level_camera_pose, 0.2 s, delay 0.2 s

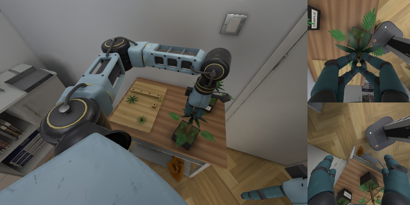R 305 387 8, 0 100 0, -98 0 -20, 112, tips 19 -66 131, 19 66 131, -19 66 131, -19 -66 131. L 151 393 282, -5 100 3, -27 2 -96, 7, tips 19 12 130, 19 -12 131, -19 -4 130, -19 5 130. Base. Head 49 50. Camera 636, 0 76 65, 100 0 0
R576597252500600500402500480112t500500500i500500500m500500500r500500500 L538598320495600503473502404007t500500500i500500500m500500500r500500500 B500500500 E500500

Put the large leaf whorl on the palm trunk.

L538611321495600504473503404000t500481491i500531481m500528480r500473481
